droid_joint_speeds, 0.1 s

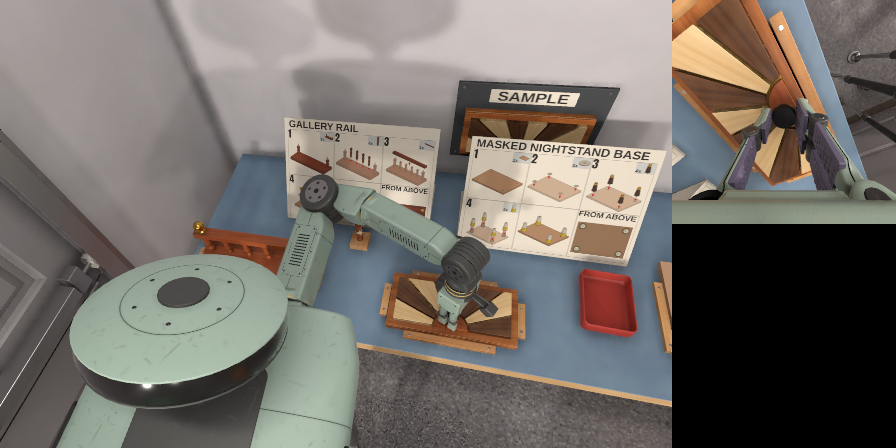R joints 2 102 74 119 71 98 -2, 402 -358 67, 0 0 -100, -84 54 0, 30. Torso joints 610. Base. Camera -42 -269 1047, 56 19 -81, 17 -98 -12

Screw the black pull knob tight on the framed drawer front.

[-0.06, 0.15, 0.06, 0.04, -0.06, -0.14, 1.96, 0.79, 0.000, 0.000, 0.000, 0.00]
